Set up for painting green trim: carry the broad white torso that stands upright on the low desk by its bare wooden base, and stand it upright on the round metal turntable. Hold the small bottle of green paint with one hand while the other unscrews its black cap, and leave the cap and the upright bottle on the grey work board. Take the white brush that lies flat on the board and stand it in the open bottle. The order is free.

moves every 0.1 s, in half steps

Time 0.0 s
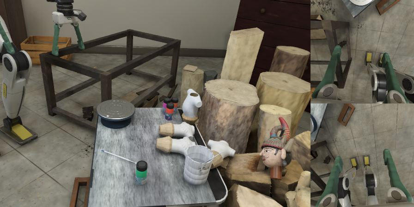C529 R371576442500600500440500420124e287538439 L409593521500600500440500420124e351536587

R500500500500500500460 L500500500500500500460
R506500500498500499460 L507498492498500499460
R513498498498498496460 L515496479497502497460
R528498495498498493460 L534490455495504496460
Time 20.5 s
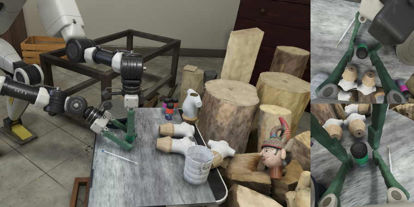C529 R489657448585551486484500401057e354591436 L486643448500600500489500599051e427585507

R500500500500500500460 L500506500
R500500500500500500460
R500500500500500500490
R500500500500500500490 L500500500500500500460
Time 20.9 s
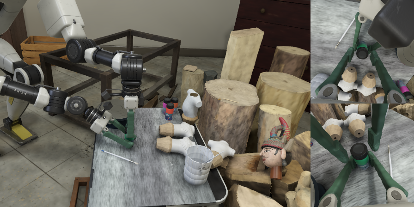C529 R489657448585551487484500401031e354591436 L486644448500600500489500599051e428586508

R500498500500500500490 L500500500500500500460
R500498500500500500490 L500500500500500500460
L500498500500500500460
hold
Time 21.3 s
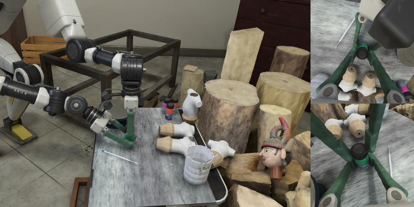C529 R489656448585551487484500401030e354591436 L486644448500600500489500599034e428586508

hold
L500500500
R500502500
hold
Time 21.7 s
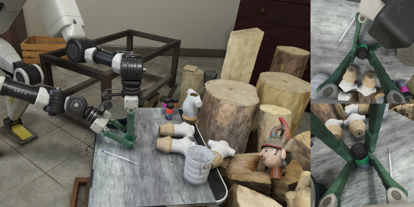C529 R489657448585551487484500401030e354591436 L486644448500600500489500599033e428586508

hold
L500498500500498500500
L500498500500484500500
L500498500500468500500
L500498500500446500500
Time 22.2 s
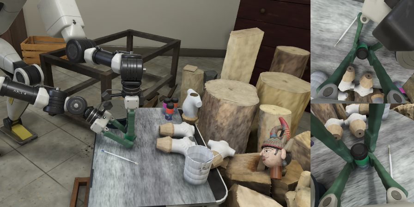C529 R490657448585552488486500401030e354591435 L486644449500600500479500598033e427586508

L501498498500426500500
L501498498500406500500
L501498498500390500500
L500498500498386499500
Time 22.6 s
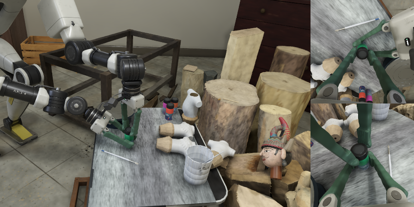C529 R490657447585552487485500401030e354591435 L486644448499600501424499565033e425588509

L503498500498388499500
L503498500500390500500
L503498500501390498500
R496500505 L503498500500388497500
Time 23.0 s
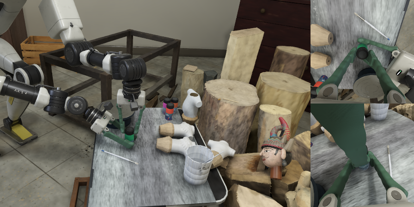C529 R490657447585552487484500401030e355591436 L485644449499600500401499488033e424590511

L504498498500388497500
L506498500500390497500
L506498500500390497500
L506498500500388497500
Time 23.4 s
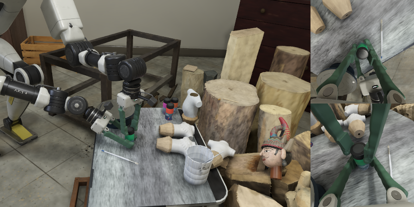C529 R490656448585551487484500401030e355590436 L485644448498600500442499419033e424590511

L506498500501388496500
L507498501503390497500
L507498501501390498500
L507498501500388497500
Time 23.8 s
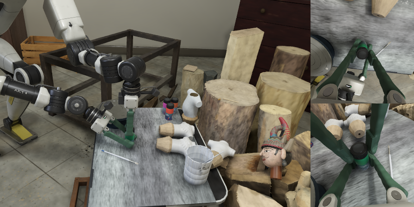C529 R490656448585552487484500401030e355590436 L485644448498600500521500402033e426588510

L506500502501388496500
L506500502503388497500
L506498502501390498500
L506498502501390498500
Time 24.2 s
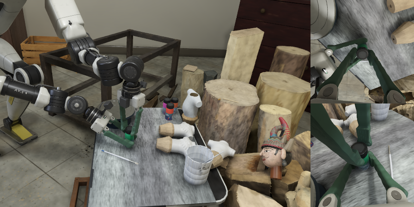C529 R490656448585551487485500401030e355591436 L485643448499600500586501450033e428585507

L506498502503388497500
L504500501503388497500
L503500503501390498500
L503498503501392498500
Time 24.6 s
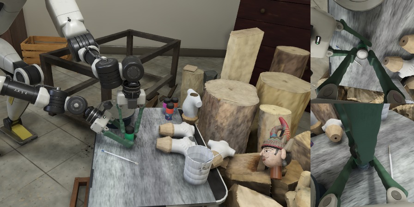C529 R490657448585551487485500401030e354591436 L485643448499600500598501520033e430580502

L503498503501396498500
L502500501503412500500e501478477
L502500501503434500500
L502494501501462498500
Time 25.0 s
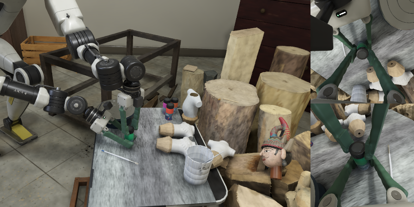C529 R489657448585552487484500401030e354591436 L486643448500600500557500582033e430575497

L500486500
hold
hold
hold
